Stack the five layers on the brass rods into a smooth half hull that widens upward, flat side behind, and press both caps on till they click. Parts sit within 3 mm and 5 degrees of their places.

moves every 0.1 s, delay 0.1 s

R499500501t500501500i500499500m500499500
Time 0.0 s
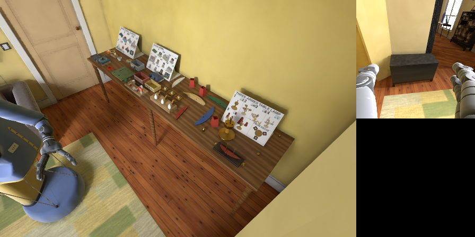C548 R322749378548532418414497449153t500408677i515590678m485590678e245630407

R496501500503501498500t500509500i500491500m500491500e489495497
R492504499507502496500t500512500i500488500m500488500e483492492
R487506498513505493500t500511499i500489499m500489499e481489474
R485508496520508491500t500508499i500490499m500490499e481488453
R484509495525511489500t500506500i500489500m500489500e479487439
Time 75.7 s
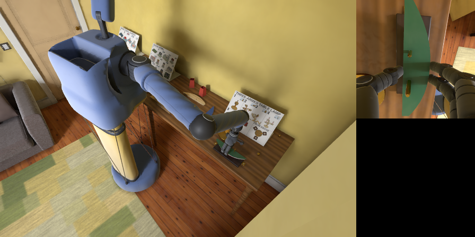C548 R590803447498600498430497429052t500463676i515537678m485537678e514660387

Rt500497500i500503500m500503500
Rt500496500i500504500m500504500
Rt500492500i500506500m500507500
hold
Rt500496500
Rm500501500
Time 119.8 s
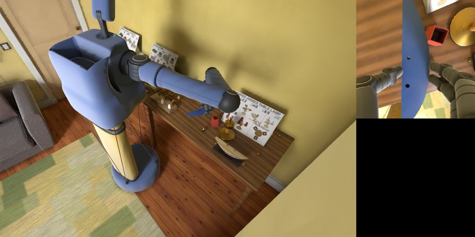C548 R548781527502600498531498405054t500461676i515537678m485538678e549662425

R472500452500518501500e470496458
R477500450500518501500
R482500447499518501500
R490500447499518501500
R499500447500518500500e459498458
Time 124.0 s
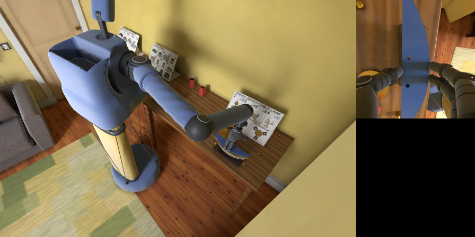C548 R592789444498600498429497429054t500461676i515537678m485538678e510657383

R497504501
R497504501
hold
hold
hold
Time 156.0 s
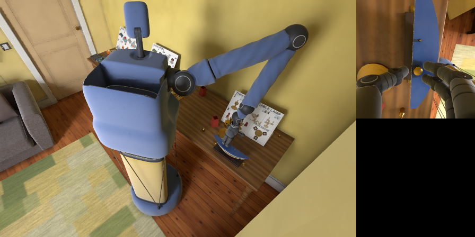C548 R590790455497600496429495429029t500473676i515525678m485524678e623598469

hold
R498501499
hold
R499502498t500505500i500495500m500495500
R499503498
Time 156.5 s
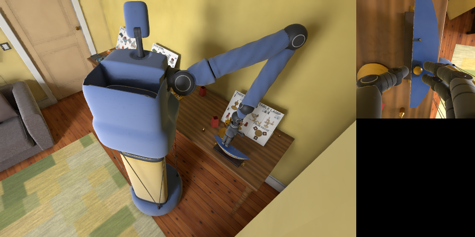C548 R590790455497600496429495429027t500474676i515524678m485524678e624599470

R498504498t500505500i500495500m500495500
Rt500505500i500495500m500495500
Rt500505500i500495500m500495500
Rt500505500i500495500m500495500
Rt500505500i500499500m500495500
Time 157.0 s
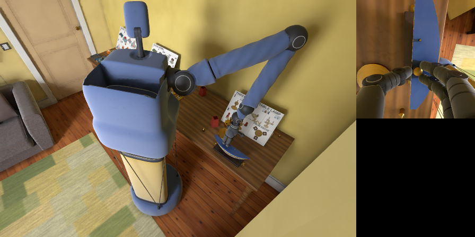C548 R590791455497600496429495429012t500483676i515517678m485516678e624599469

Rt500505500m500501500
Rt500501499i500498499m500499499
Rt500503498i500494498m500496498
Rt500505497i500492497m500493497
Rt500506498m500493498
Rt500506498
hold
R498500498i500493498
R498498498
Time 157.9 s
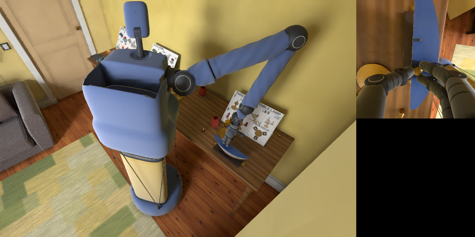C548 R590791455497600496429495429007t500485676i515516678m485514678e624599469

R498496498
R498495498
R498493498
R498493498i500497499
R498493498t500501500m500499500
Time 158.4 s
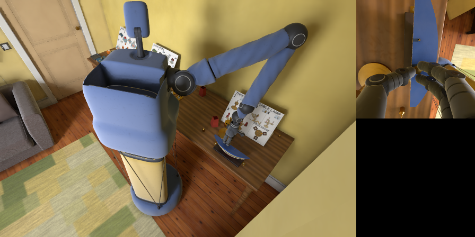C548 R590788455497600496429495429000t500490674i515511677m485510676e622596470

R498495498t500501500i500499500m500499500
R498497498t500502500i500498500m500498500
Rt500500502i500499502m500499502
Ri500499502m500499502
Rt500500502i500498501m500498501
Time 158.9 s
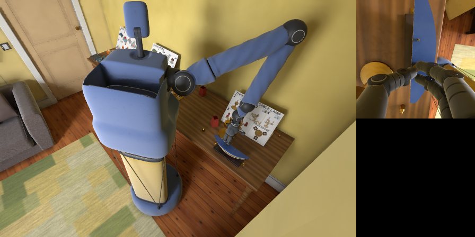C548 R590786455497600496429495429000t500491675i515510678m485508678e621594470

Rt500501500i500499500m500499500
R500495498t500498500i500501500m500502500
R502486497t500489500i500510500m500511500
R513483494500501500500t500480500i500519500m500520500e490484512
R530489490501505500500t500480500i500520500m500520500e493489508
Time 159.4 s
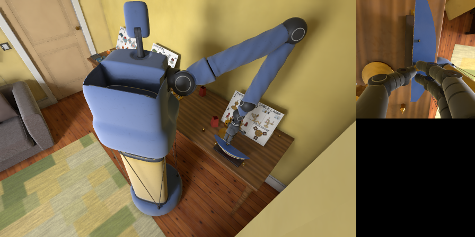C548 R591782455497600496429495429006t500485676i515514678m485513678e618588472

R546496486501509500500e498497501
R554500483501511500500i500506500e502503495
R557502483501512499500e506508492
R555503483501514499500e509513490
R553502484501515499500e510515488
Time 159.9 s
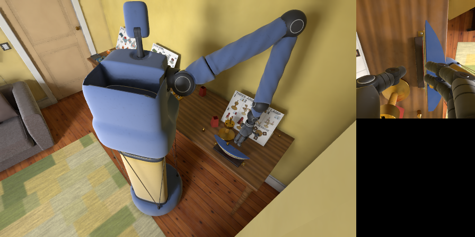C548 R617781448497600498418496443040t500468676i515530678m485530678e616584469

R553501485502516499500e512519486
R553501485502516499500
R552503486501517500500
R552504489501517500500
R553504492501517499500
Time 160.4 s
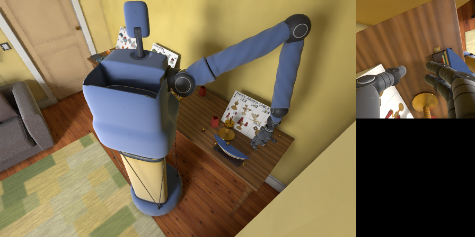C548 R645782442496600502405497470040t500468676i515530678m485530678e618587460

R552505496502518499500e518534481
R552506499502518500500
R551507505501517500500
R551508511501517500500
R549510517501517500500
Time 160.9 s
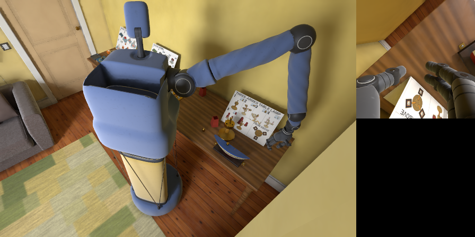C548 R674785442496600506400496502040t500468676i515530678m485530678e622595451

R546511523501517500500
R543512530501516500500
R541514535501515500500
R539515538501514500500e523565494
R536515541501513500500e522567498
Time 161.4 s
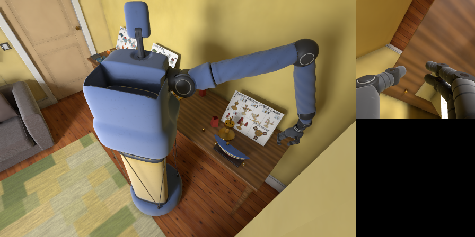C548 R698791457497600509405494531040t500468676i515530678m485530678e628609445

R531516544501511500500e521570500
R525515545501509500500e520571503
R518515533499506500500
R511515515497503499500
R508512510497501499500
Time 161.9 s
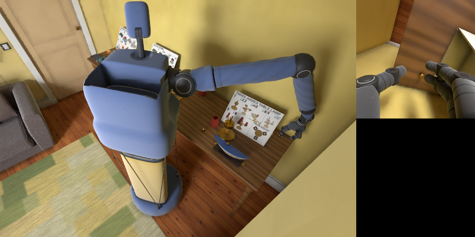C548 R712799476496599510413492548040t500468676i515530678m485530678e633625446

R507506507498501499500
R504503495
R499501485
R497497480
R498494479498500498500
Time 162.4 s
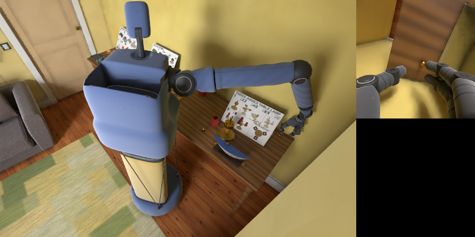C548 R716803487496599511413491549040t500468676i515530678m485530678e634631447

hold
hold
R496500485t500504500i500495500m500495500
R494505492498501499500e507540510
R494508493t500504500i500495500m500495500e508545509
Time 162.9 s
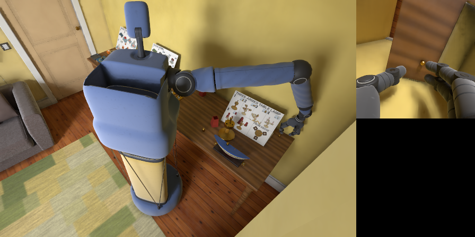C548 R715804489497599511413492548036t500470676i515528678m485528678e635633449

R497504498500501498500t500504500i500495500m500495500e507543507
R499500504502501498500t500504500e506540508
R503494508t500501500i500499500m500499500e505536513
R505491507503501497500t500504499i500496499m500497499e505533514
R507486511t500501500i500499500m500499500e504529515
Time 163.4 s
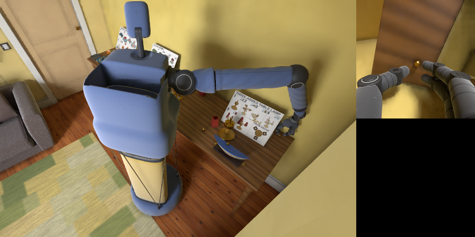C548 R713814493496599510413492548026t500475676i515523678m485523678e636642450

R510479516505501497500t500503499i500497499m500497499e503524517
R510474516t500500501i500501501m500501501e503521517
R510470516506501497500i500501500e502516514
hold
hold
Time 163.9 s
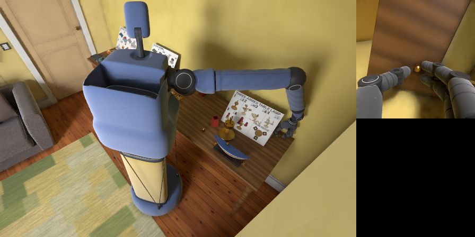C548 R712817493497599510412493548022t500477675i515521678m485522678e637644452

R511469518t500499502
R511469520
R511469520t500498502
hold
hold
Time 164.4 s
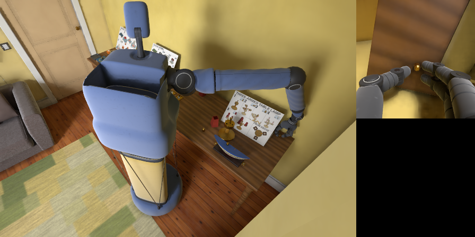C548 R712817494497600509413493548022t500478676i515522678m485522678e637643452

R511468518t500504501i500496501m500494500
Rt500504500i500496500
R511469518t500505500i500495500m500494500
Rt500506500i500494500m500494500
Rm500494499
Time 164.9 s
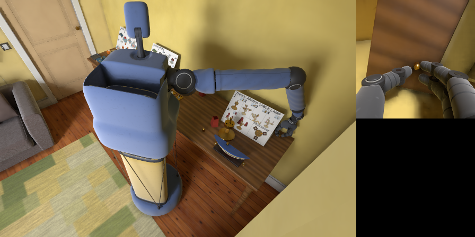C548 R713817494497599510413493548014t500481676i515518678m485516679e637643452

R510469517t500505500i500495500m500494499
Rt500505500i500494500m500494500
Rt500499500i500499499m500495500
Rt500502499i500497498m500500499
Rt500505498i500495498m500499499
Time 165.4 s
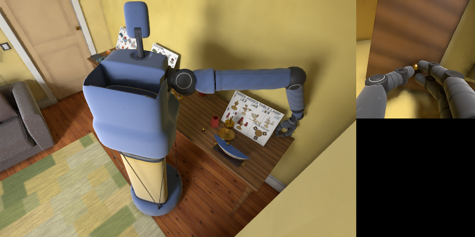C548 R712817494497599510413493548004t500485677i515514679m485508678e637644452

Rt500507498i500494498m500498498
hold
Ri500494498
Ri500493498
R510467517
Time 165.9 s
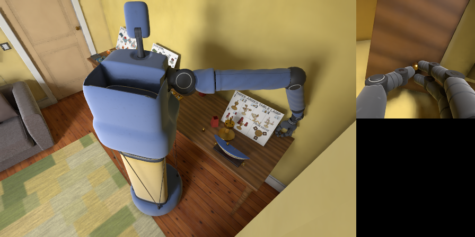C548 R712817494497599510413492548001t500487676i515514678m485506676e637644452

R510466515
R509465512505501497500
R509463508504501497500
R508460504503501497500e501508505
R506461499e501509500
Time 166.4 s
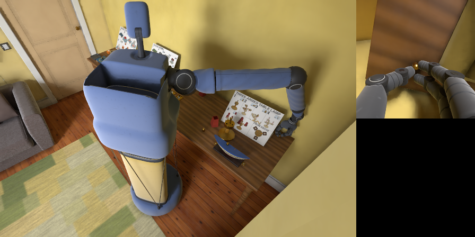C548 R712815494497599510413492548001t500487676i515514679m485506676e636641451

R505464495502501498500e502512503
R505468490i500492497m500499500e502513504
R504475488500501498500e503519504
hold
hold
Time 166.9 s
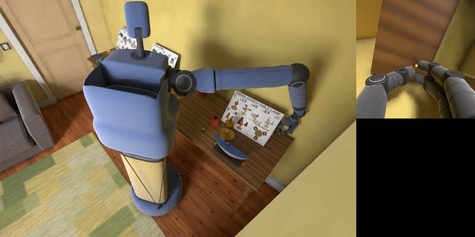C548 R712809495497599511412492548000t500487676i515514679m485506676e635636449

hold
hold
hold
R504482489
R505480490
hold
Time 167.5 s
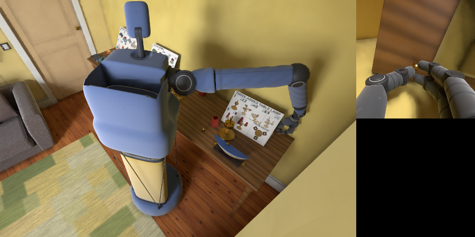C548 R713809495497599511413492548000t500487676i515514679m485505676e635636449

hold
hold
R501487470498501499500
R499490451497501499500
R499490441497501499500e503521497
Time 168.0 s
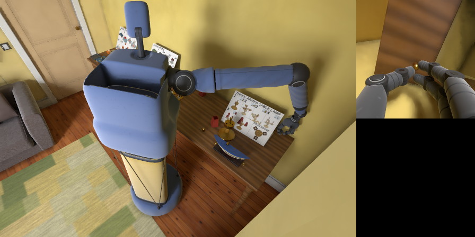C548 R712808489496599510413492548000t500487676i515514679m485505676e635635447

R498489435497500499500e503517502
R492488441498499500500e503514505
R484485456500499500500i500491496e502510503
R476486450e501508496
R465485449e500504493
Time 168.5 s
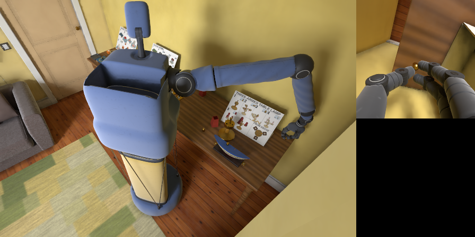C548 R709800468498599512413492549000t500487676i515513678m485505676e632620448

R458479462500499500500e499498494
R453478465e498494497
R449479466e498495497
R446480471e498495498
R442482476e498496499
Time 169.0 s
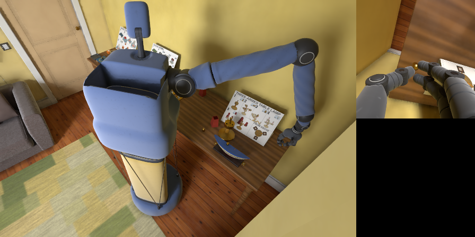C548 R686788449499599512413493549000t500487676i515513678m485505676e624600447

R438485484e499497501
R436489489e500499502
R435491496e500500502
R434493501e501502503
R434495506e502504504
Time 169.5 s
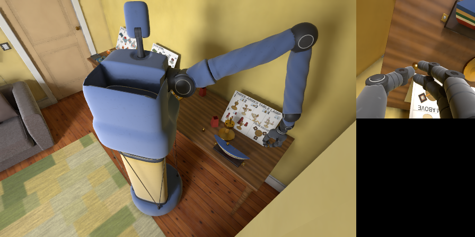C548 R653782445499599511413493548000t500487676i515513678m485505676e618587450

R435497510e504506504
R435500514e506510503
R437501516e507511503
R441503518e509514502
R449503517e509516501
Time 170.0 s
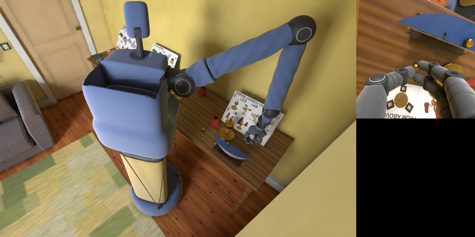C548 R621781453498599511413493548000t500487676i515513678m485505676e616584452

R461503513e510516501
R474503508e510516501
R487502502e509514501
R495501499
hold
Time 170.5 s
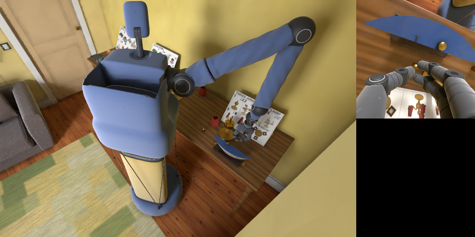C548 R610782457498599511413493548000t500487676i515513678m485505676e616585452

hold
hold
hold
R497502499
R497503499
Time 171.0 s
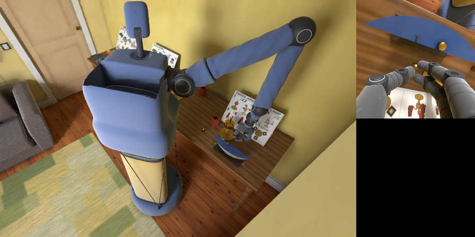C548 R610782457498599511413492548000t500487676i515513678m485505676e616585452

hold
R498501498
hold
hold
R492503488
R486506477
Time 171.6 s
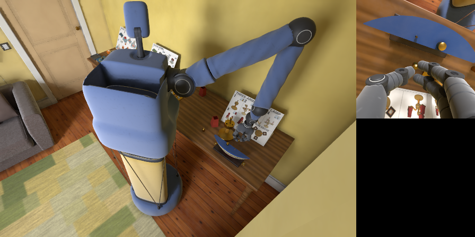C548 R609783456498599511413492548000t500487676i515513678m485505676e617586452

R481508469
R481509469
R486509476
R491508486
R495505495
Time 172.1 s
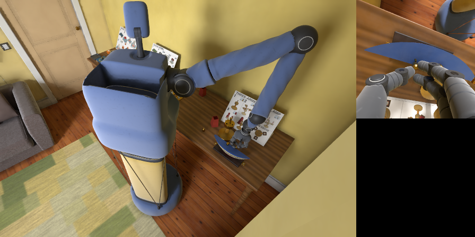C548 R602787444498599512413492548000t500487676i515513678m485505676e620593447

R496502498500500500500
hold
hold
R498502500
R498503500
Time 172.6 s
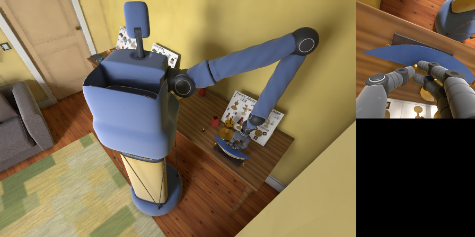C548 R602788444498599511413492548000t500487676i515513678m485505676e621593447

R498504499
R498505498
R498506497
R498506497
hold
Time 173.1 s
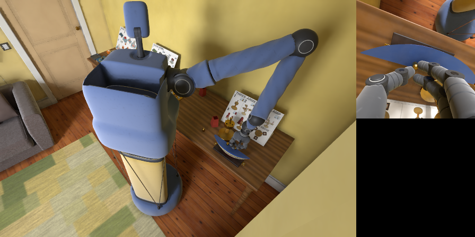C548 R602790444497599511413492548000t500487676i515513678m485505676e622596446

hold
hold
Rt500504499i500494498
R498501499t500501499i500498499
Rt500499500i500501500m500501500
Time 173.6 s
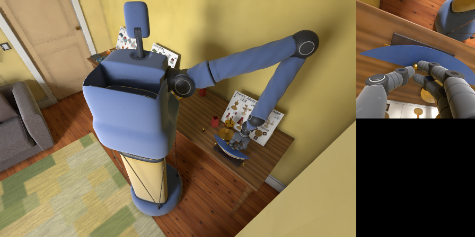C548 R602790444497599511413492548001t500486676i515514678m485505676e622596446

Rt500498500i500502500m500503500
Rt500497500i500503500m500504500
Rt500496500i500504500m500505500
Rt500495500i500505500m500510501
Rt500496500i500503500m500510502
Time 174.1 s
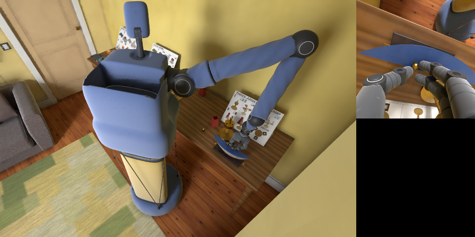C548 R602790444498599511413492548011t500481676i515518678m485512676e622596446

Rt500497500
Rm500504501
R497500499
R497496499
R497492498499500500500m500501500e500500507
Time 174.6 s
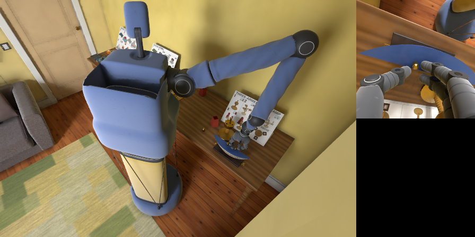C548 R602789444498599511413492548019t500479676i515520678m485519678e622595446

R494489495494500499500e499496516
R491490494490500499500e499495522
R493493495492500499500
hold
R498501497499499500500
